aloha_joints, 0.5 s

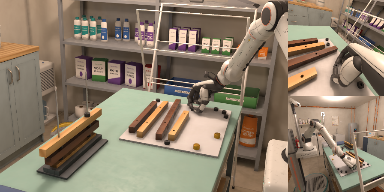R joints 59 48 90 69 26 -77, 538 -538 7, 26 22 -94, 66 -76 0, 5, tips 24 47 154, 25 84 156, 9 62 95, -14 58 85, -30 58 77. Torso joints 575. Base. Camera 221 1047 664, 32 -88 -34, -94 -35 2
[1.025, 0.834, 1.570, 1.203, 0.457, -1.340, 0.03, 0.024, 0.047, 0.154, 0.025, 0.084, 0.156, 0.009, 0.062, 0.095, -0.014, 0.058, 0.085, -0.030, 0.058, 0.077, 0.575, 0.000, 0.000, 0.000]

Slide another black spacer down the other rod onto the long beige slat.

[1.016, 0.751, 1.592, 1.061, 0.480, -1.197, 0.00, 0.025, 0.053, 0.152, 0.026, 0.077, 0.154, 0.009, 0.064, 0.089, -0.015, 0.060, 0.079, -0.031, 0.060, 0.072, 0.575, 0.000, 0.000, 0.000]
